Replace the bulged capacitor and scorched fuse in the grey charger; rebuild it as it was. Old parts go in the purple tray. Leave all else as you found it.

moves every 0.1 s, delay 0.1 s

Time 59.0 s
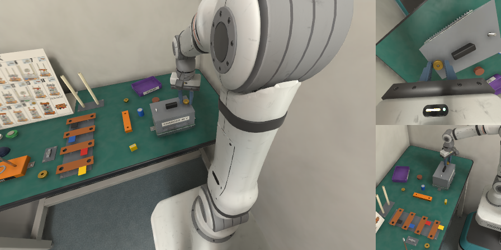C551 R499614372500600500403500524031e521518290

R500500500500561501500
R500500500500561500500
R500500500500560500500
R500500500500560500500
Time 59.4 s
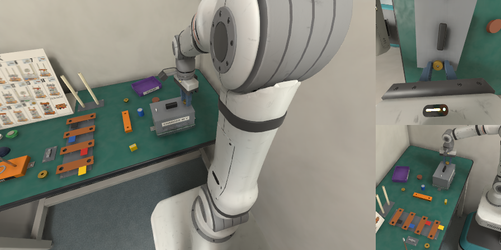C551 R499614372500600500458500591031e521518290

R500499500501561500500
R500500500501561500500
R500500500500560501500
R501500500500560501500
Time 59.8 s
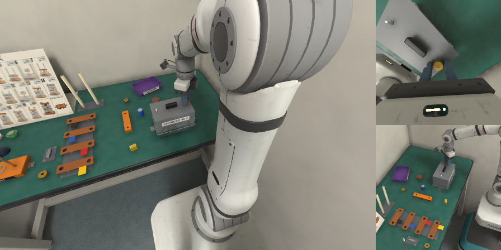C551 R499614372501600500545500589031e521518290

R500500500500557500500
R500500499500536500500
R500500500500513500500
hold
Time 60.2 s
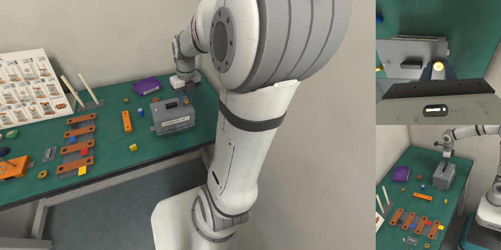C551 R499614372500600500590500544031e521518290

hold
R500499500500475500469
R500499500500450500500
R500500500500440500500
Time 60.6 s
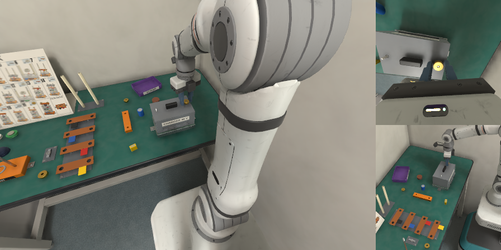C551 R499614372500600500577500564031e521518290

R500500500500440500500
R501500500500440499500
R501500501500439499500
R501500501500439500500
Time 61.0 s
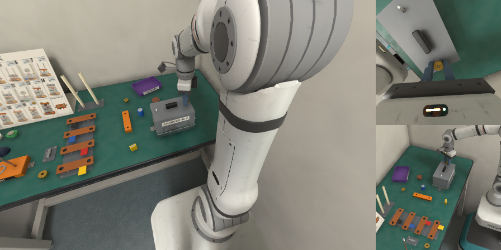C551 R499614372500600500498500600025e521518290

R501500501500439500500
R501500501500439499500
R500500502500440499500
R500500502500440499500
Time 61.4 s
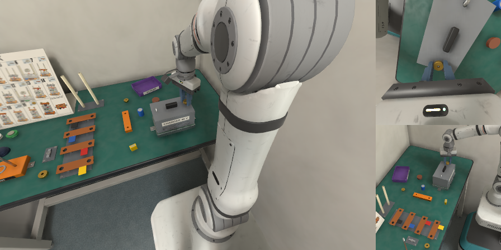C551 R499614372500600500420500561025e521518290

R500500502500439500500
R500500502500439500500
R499500502501440499500
R499500502501440500500
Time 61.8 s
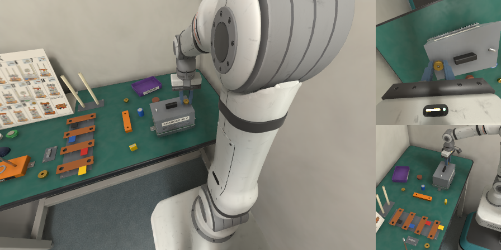C551 R500614371499600499403499476025e521518290

R499500502500439500500
R499500502501439500500
R498500502501439500500
R498500502500439500500
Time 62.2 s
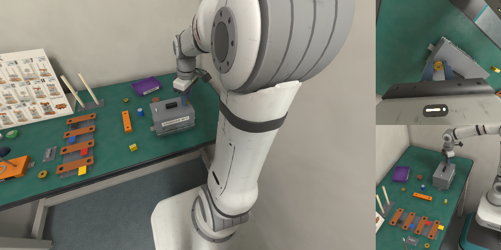C551 R500614372499600499458499409025e521518290

R498500501500440500500
R498500501501440500500
R498500501500439500500
R498500500500439500500
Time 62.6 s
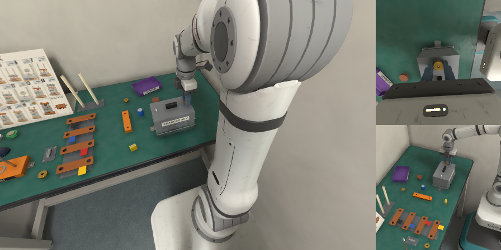C551 R500614372500600499545499411025e521518290

R498500500500439500500
R498500500500439500500
R499500500500448500510
R499500500500489500506
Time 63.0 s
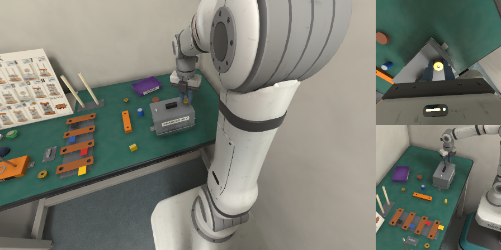C551 R500614372500600499598500478025e521518290

R499500500500534500500
R499500500500556500500
R500500500500560500500
R500500499500560500500
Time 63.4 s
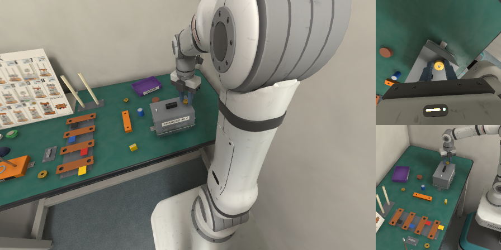C551 R499614372500600499577500437031e521518290

R500500500500560500500
R500500500501560500500
R500500500501560500500
R500499499500560501500
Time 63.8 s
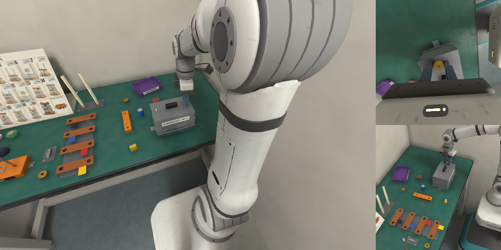C551 R499614372500600500500500400031e521518290

R500500500500560501500
R501500500500561500500
R500500500500561500500
R500500500500560501500
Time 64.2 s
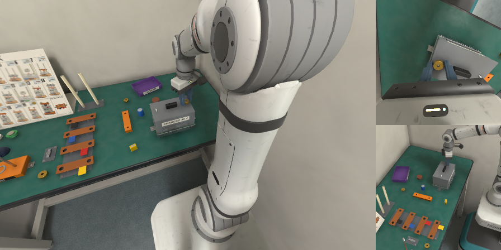C551 R499614372500600500422500438031e521518289

R500500500500560501500
R500499500500560500500
R500499500500560500500
R500500500500560501500
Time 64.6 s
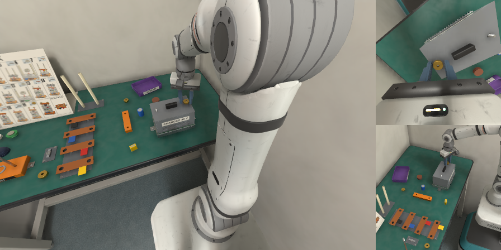C551 R499614372500600500402500522031e521518289

R500500500500560501500
R500500500500560500500
R500500500500560500500
R500500500500560500500
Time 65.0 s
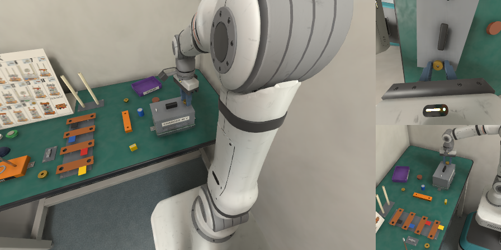C551 R499614372500600500455500590031e521518290

R500500500501556500500
R500500500501536500500
hold
R501500500500502500500
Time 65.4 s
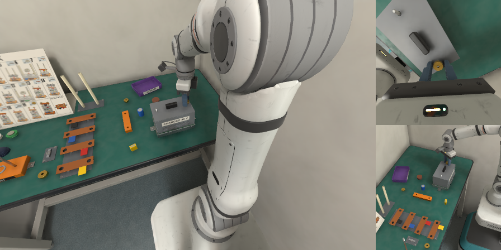C551 R499614372501600500519499598031e521518290

R500500500
hold
R500499500500496500469
R500499500500477500500
R500499500500456500500
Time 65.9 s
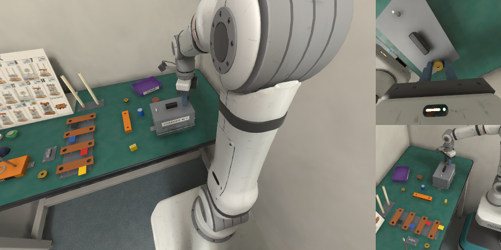C551 R499614372501600500517500599031e521518289

R500500501500445500500
R500500501500443500500
R500499501500443500500
R500499501500443499500
